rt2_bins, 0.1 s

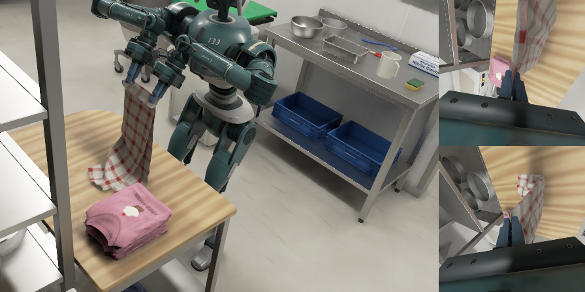R 441 -5 1138, 57 18 -80, -82 1 -58, 4. L 438 127 1126, 57 -1 -82, -82 1 -57, 4. Base. Camera 1255 1126 1892, -62 -52 -58, -71 69 14

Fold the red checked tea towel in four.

0 123 128 122 127 133 128 243 123 128 122 128 133 128 253 128 128 128
